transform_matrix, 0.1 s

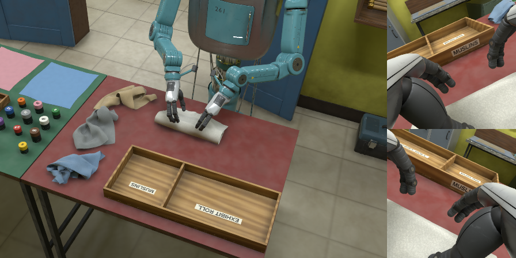R 531 -80 830, 10 36 -93, 99 -6 9, 65, tips 15 7 124, 21 86 125, 4 87 125. L 537 16 832, 6 -38 -92, -99 5 -9, 66, tips 15 -6 125, 21 -88 125, 4 -87 125. Base. Camera 1761 282 2025, -69 -17 -70, -29 95 6
right matrix: 0.024 0.994 0.103 0.531 0.930 -0.060 0.363 -0.080 0.367 0.087 -0.926 0.830; gripper: 0.065; thumb: 0.015 0.007 0.124; index: 0.021 0.086 0.125; middle: 0.004 0.087 0.125
left matrix: -0.082 -0.995 0.060 0.537 -0.923 0.053 -0.381 0.016 0.376 -0.087 -0.923 0.832; gripper: 0.066; thumb: 0.015 -0.006 0.125; index: 0.021 -0.088 0.125; middle: 0.004 -0.087 0.125
base: 0.000 0.000 0.000

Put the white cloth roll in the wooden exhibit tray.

right matrix: 0.030 0.996 0.087 0.530 0.929 -0.060 0.366 -0.078 0.369 0.069 -0.927 0.830; gripper: 0.073; thumb: 0.015 0.003 0.124; index: 0.021 0.091 0.125; middle: 0.004 0.090 0.125
left matrix: -0.076 -0.996 0.044 0.535 -0.924 0.054 -0.378 0.020 0.375 -0.069 -0.925 0.831; gripper: 0.074; thumb: 0.015 -0.002 0.125; index: 0.021 -0.091 0.125; middle: 0.004 -0.090 0.125
